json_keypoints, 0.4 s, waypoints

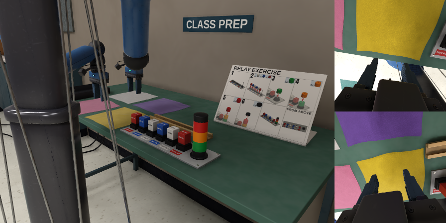R 552 -87 127, 0 1 -100, -64 -76 0, 58. L 397 43 127, 0 0 -100, -65 -76 0, 55. Base. Camera -712 -387 436, 94 9 -31, 10 -99 1
{"right": {"points": [551.9, -88.1, 247.2, 577.0, -57.7, 127.4, 526.9, -117.0, 127.0]}, "left": {"points": [397.1, 42.7, 246.7, 372.9, 14.2, 126.7, 421.4, 71.4, 126.7]}, "base": [0.0, 0.0, 0.000]}

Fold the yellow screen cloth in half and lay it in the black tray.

{"right": {"points": [554.2, -90.3, 138.7, 578.3, -61.7, 18.8, 529.8, -118.4, 18.7]}, "left": {"points": [398.0, 41.7, 138.4, 373.9, 13.3, 18.3, 422.3, 70.5, 18.4]}, "base": [0.0, -0.1, -0.001]}
